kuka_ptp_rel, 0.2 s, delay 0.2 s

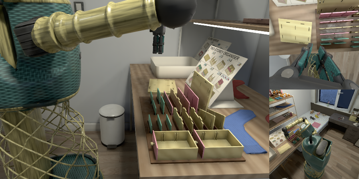R joints 104 34 90 115 104 92 -70, 616 -9 277, 0 1 -100, -47 -88 -1, 22. Torso joints 605. Base. Camera 299 -1028 460, 17 91 -37, 98 -18 1

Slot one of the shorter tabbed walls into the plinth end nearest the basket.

PTP_REL {A1 0.27, A2 5.24, A3 -1.82, A4 2.11, A5 -1.37, A6 -0.69, A7 4.58}
